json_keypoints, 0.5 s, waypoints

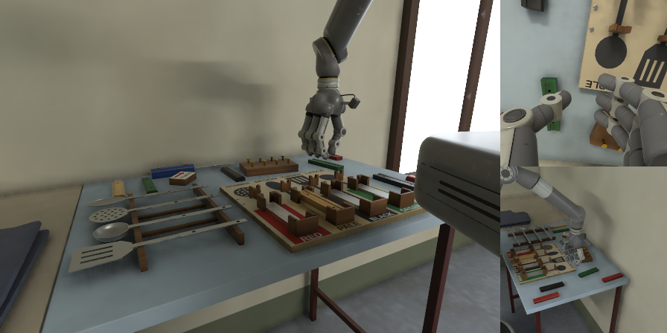R 655 127 76, -1 0 -100, -51 86 1, 35, tips 0 -30 175, 30 28 178, 0 28 178, -30 28 178. Camera -166 371 248, 97 -2 -26, -3 -100 -2
{"arm": {"points": [656.1, 126.9, 196.3, 669.3, 103.5, 76.2, 641.1, 151.1, 76.5], "thumb": [0.0, -30.2, 175.4], "index": [30.3, 28.4, 177.7], "middle": [0.0, 28.3, 177.8], "ring": [-30.3, 28.2, 177.5]}}

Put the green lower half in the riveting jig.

{"arm": {"points": [736.8, 99.3, 171.4, 751.4, 76.3, 51.3, 722.1, 123.4, 51.5], "thumb": [0.0, -30.3, 175.4], "index": [30.3, 27.7, 177.6], "middle": [0.0, 28.5, 177.7], "ring": [-30.3, 28.3, 177.5]}}
